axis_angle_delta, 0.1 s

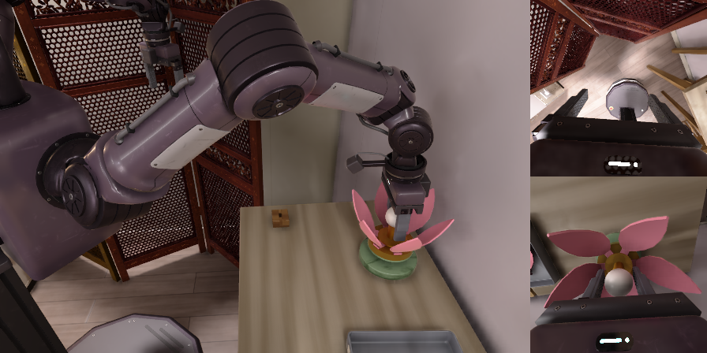R 451 -544 100, 4 -6 -100, 83 55 0, 50. L 479 146 237, 0 0 -100, 0 -100 0, 110. Base. Camera -110 -655 577, 65 51 -57, 60 -80 -3

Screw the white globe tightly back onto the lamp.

right position: 0.1 0.1 0.0; rotation: 0.00 0.00 1.00 27.0; gripper: 5.0
left position: 0.0 0.0 0.0; rotation: -0.80 -0.59 0.13 0.1
base: 0.0 0.0 0.0
